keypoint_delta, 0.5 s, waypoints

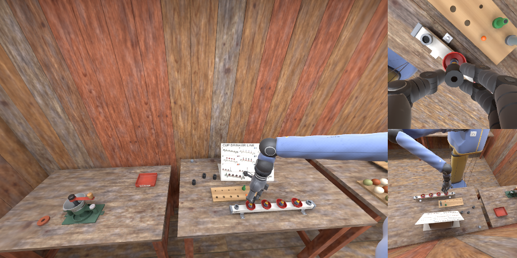R 344 728 460, 1 100 -1, 76 0 65, 21, tips 0 -22 177, 15 21 178, -15 22 178. Base. Camera 881, 0 50 87, 100 0 0

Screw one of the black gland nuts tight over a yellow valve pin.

R496516504518501509494500489t500513495i500490497m500488496 B500500500
